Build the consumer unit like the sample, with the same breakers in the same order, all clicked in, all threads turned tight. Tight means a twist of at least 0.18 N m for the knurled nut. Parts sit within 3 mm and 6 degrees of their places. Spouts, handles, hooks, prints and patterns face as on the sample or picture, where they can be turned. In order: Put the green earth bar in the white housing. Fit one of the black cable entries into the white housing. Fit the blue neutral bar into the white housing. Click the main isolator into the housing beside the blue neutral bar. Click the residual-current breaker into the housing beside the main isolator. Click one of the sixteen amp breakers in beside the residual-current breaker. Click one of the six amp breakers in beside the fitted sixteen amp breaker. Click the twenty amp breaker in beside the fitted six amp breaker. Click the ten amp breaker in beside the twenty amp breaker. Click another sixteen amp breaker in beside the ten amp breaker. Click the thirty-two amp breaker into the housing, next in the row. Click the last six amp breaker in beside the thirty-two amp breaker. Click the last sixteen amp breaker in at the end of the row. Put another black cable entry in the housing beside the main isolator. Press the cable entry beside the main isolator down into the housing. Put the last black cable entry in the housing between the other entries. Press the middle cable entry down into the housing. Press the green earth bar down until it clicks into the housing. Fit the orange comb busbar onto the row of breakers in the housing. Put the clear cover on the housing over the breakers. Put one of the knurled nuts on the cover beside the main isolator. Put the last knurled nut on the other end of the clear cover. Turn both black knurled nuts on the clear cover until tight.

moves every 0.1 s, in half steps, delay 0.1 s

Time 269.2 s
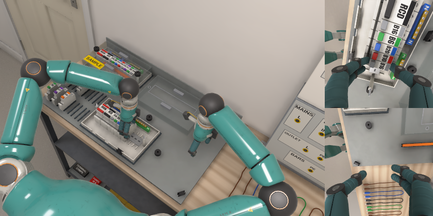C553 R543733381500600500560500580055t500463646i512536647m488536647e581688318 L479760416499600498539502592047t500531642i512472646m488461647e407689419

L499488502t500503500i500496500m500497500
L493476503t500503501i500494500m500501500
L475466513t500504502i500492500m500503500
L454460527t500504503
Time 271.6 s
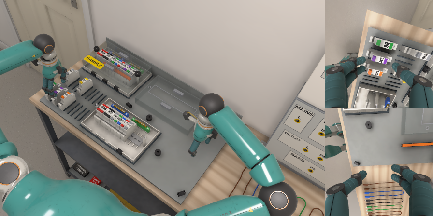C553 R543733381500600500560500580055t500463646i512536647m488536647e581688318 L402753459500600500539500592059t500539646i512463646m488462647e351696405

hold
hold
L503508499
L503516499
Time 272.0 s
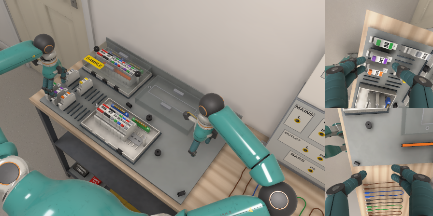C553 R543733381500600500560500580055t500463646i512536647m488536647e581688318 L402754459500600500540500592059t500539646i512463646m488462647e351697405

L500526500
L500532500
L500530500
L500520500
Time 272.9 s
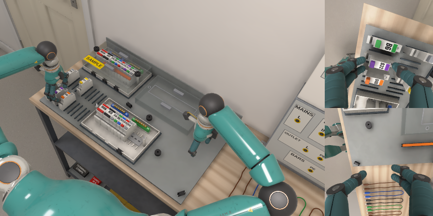C553 R543733381500600500560500580055t500463646i512536647m488536647e581688318 L402762459500600500540500592059t500539646i512463646m488462647e351699406

hold
Li500512500
hold
Lt500494499i500509499
Lt500492499i500512498
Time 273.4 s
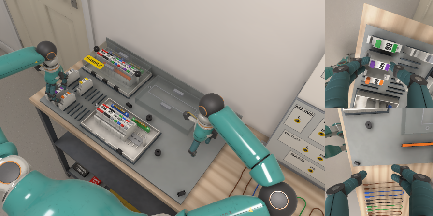C553 R543733381500600500560500580055t500463646i512536647m488536647e581688318 L402761459500600500540500592045t500530646i512474647m488462647e350699406

Lt500490498i500515497
Lt500488497i500517495
Lt500486496i500519494
Lt500485495i500521492
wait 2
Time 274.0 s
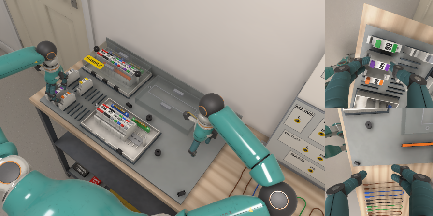C553 R543733381500600500560500580055t500463646i512536647m488536647e581688318 L402762459500600500540500592043t500529646i512474647m488462647e351699406

L500486500t500498500i500505499
L500470500t500496500i500507498
L500450500t500495500i500510498
L501434498t500492499i500513497e507478497
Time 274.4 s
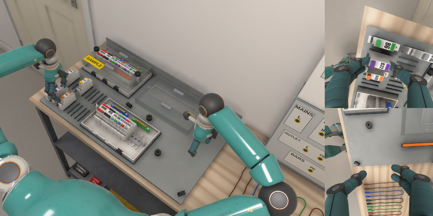C553 R543733381500600500560500580055t500463646i512536647m488536647e581688318 L402755459500600500540500592045t500530646i512474647m488462647e351697405

L510426495t500490498i500515496
L525428487t500487496i500517494
L542436475
L563444465
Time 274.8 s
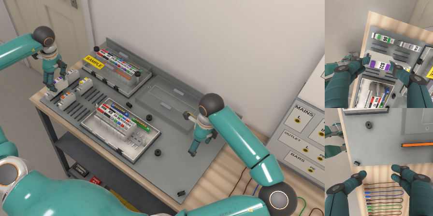C553 R543733381500600500560500580055t500463646i512536647m488536647e581688318 L407740456500600500540500592044t500529646i512474647m488462647e354692406

L584456452t500497499i500505499
L598468444t500496499i500508499e550468515
L606480440t500495499i500511498
L607488438t500493498i500515496
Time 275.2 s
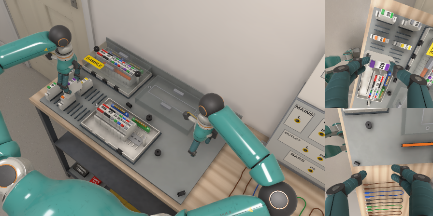C553 R543734381500600500560500580055t500463646i512536647m488536647e581688318 L428733444500600500540500591045t500529646i512474648m488462647e364686409

L608496439t500491498i500517495
L608498439t500489497i500519494
L609498437e582474513
L608498436e588474507
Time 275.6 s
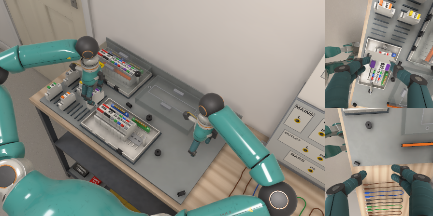C553 R543733381500600500560500580055t500463646i512536647m488536647e581688318 L452732431499600500540500592044t500530646i512475647m488462647e381681413

L607500438e592480505
L606502440t500496500i500504499e595484500
L597504446t500494499i500506498
L581512452t500492499i500508497
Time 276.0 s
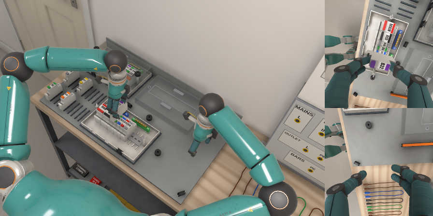C553 R543734381500600500560500580055t500463646i512536647m488536647e581688318 L475732418499600500540500591045t500530646i512474647m488462647e402678413

L554524468t500489498i500511496
L528536482t500488497i500515495
L510550495t500488496i500518494
L501558498
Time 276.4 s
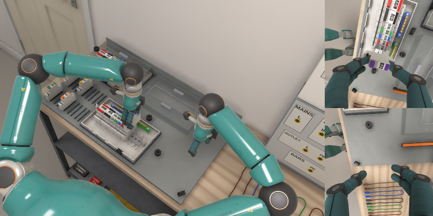C553 R543733381500600500560500580055t500463646i512536647m488536647e581688318 L483740413500600500540500592043t500528646i512473647m488462647e410680414

L499560502
L499560502t500499500i500505500
L500546500i500509500
L500530500t500498500i500512499e503506502
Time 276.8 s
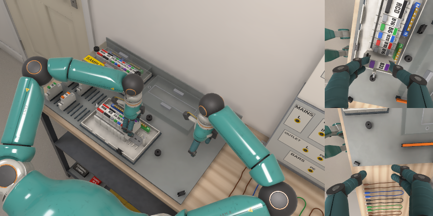C553 R543733381500600500560500580055t500463646i512536647m488536647e581688318 L483752413500600500540500591045t500529646i512473648m488462647e410686417

L498516499t500495499i500516497
L498506499t500492498i500517495
L500502500t500488497i500518493
hold
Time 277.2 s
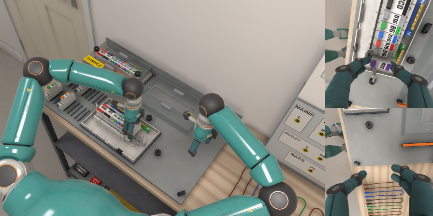C553 R543733381500600500560500580055t500463646i512536647m488536647e581688318 L483755413500600500540500592045t500531646i512476648m488462647e410686417

hold
hold
Lt500494499i500501499
Lt500491498i500502498
Lt500488497i500504498
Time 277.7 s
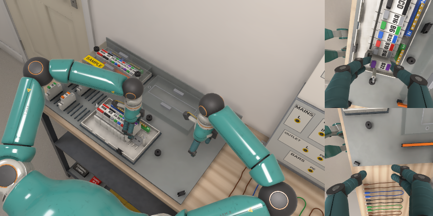C553 R543733381500600500560500580055t500463646i512536647m488536647e581688318 L483755413500600500540500592045t500530646i512474647m488462647e410686417

Lt500487496i500509497
Lt500488496i500514496
L497498501502498501500i500520495
L497500501501498503500
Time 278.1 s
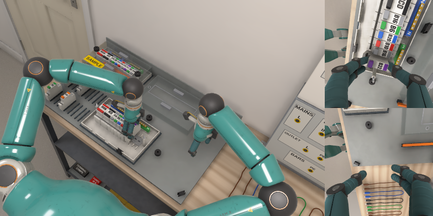C553 R543733381500600500560500580055t500463646i512536647m488536647e581688318 L483755413500600500540500592042t500526645i512471647m488462647e410686417

L497508501
L500516500t500502501i500508499
L500522500i500512498
L500524500t500502501i500516497
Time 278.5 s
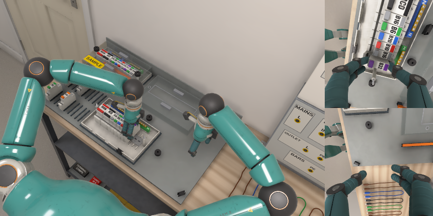C553 R543733381500600500560500580055t500463646i512536647m488536647e581688318 L483757413499600500539500592045t500529646i512473647m488462647e411687417

L500524500t500498500i500518496
L500524500t500492499i500518495
L499528502t500487498
L501530503
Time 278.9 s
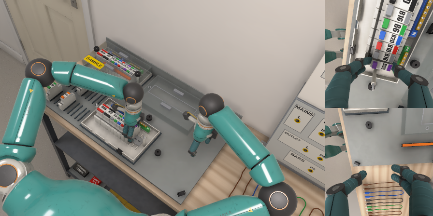C553 R543733381500600500560499580055t500463646i512536647m488536647e581688318 L483761413499600501540500592046t500533646i512478646m488462647e411688418

L502530501t500491498i500499500
Lt500487497i500498501
Lt500483496i500499502
Lt500481496i500502503
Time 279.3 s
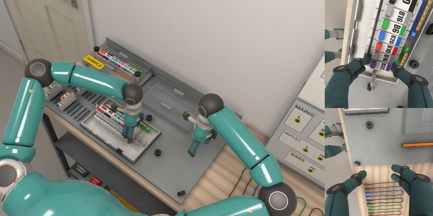C553 R543733381500600500560500580055t500463646i512536647m488536647e581688318 L483761414499600502539499592045t500530645i512474645m488462647e411688418

L499516497t500480496i500505504
L499506494t500480496i500509504
L499502494
L499500494
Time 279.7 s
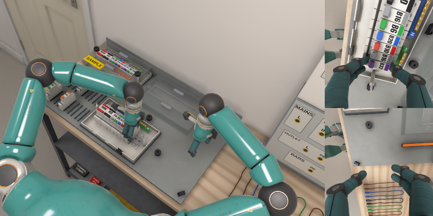C553 R543734381500600500560500580055t500463646i512536647m488536647e581689318 L483760414498600500540500592043t500527647i512473648m488462647e411688418

L499500494
hold
Lt500500497i500505495
L500502493t500501496i500503496
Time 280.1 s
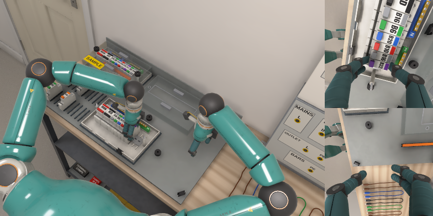C553 R543733381500600500560500580055t500463646i512536647m488536647e581688318 L483760414498600500540501592044t500528647i512473649m488462647e411688418

Li500501497
L501500498t500497500i500499502
Lt500497502i500498503m500499500
Lt500499502i500497502m500497500
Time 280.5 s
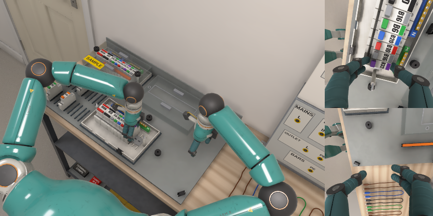C553 R543733381500600500560500580055t500463646i512536647m488536647e581688318 L483760413499600500540500592047t500531646i512472649m488462647e411688418

Lt500501501i500497501m500496500
L498490499t500502500i500495500m500495500
L493476503t500512499i500485498m500489500
L476464515i500489498m500493500
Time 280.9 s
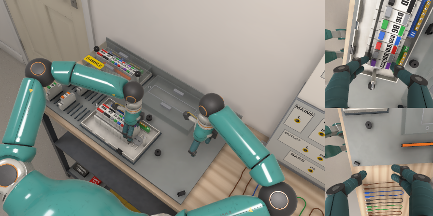C553 R543733381500600500560500580055t500463646i512536647m488536647e581688318 L482758414499600500540500592057t500535646i512466649m488455647e410687418

L452460531t500507499i500495498m500498500
L426466545t500500499m500503500e420486498
L408478555t500498500i500502499m500505500e407494497
L399488561t500498500m500507500e401506495
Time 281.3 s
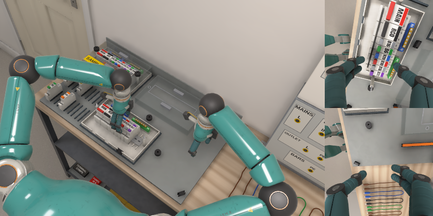C553 R543733381500600500560500580055t500463646i512536647m488536647e581688318 L467750423499600500540500592066t500541645i512461647m488454647e394685417

L396494561m500507499e403512492
L397494560500500500500m500506500e409514486
L397494560e415512481
L397496560
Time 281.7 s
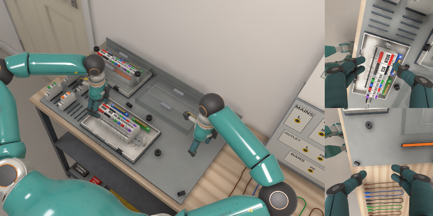C553 R543733381500600500560500580055t500463646i512536647m488536647e581688318 L444749436500600500540500592061t500540645i512462647m488461647e373688414

L399494561
L398496563
L399496561
L397496560500500500500
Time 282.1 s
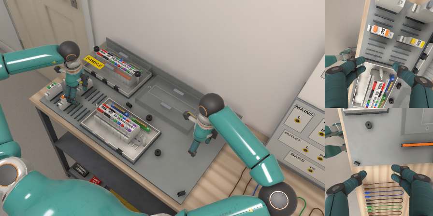C553 R543733381500600500560500580055t500463646i512536647m488536647e581688318 L421748449500600500540500592061t500540645i512462647m488462647e359692409

L399494561e462508478
L403498559
L411502552
L431512541
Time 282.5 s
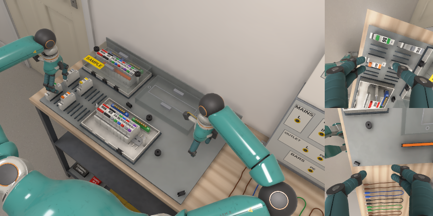C553 R543733381500600500560500580055t500463646i512536647m488536647e581688318 L399748461500600499540500592061t500540645i512462647m488462647e352695405

L455522528
L479526515
L495524504
L501516498
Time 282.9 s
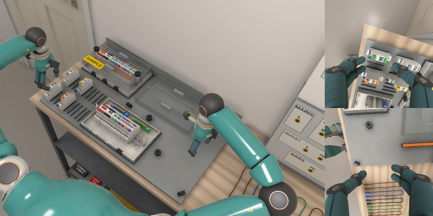C553 R543733381500600500560500580055t500463646i512536647m488536647e581688318 L393753465500600500540500592061t500540645i512462647m488462647e350697405

hold
L500500500
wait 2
L500506500500502500500
L500514500
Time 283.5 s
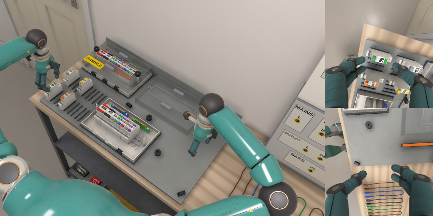C553 R543733381500600500560500580055t500463646i512536647m488536647e581688318 L393754465500600500540500592061t500540645i512462647m488462647e350697405

L500526500
L500532500
L500530500
L500520500
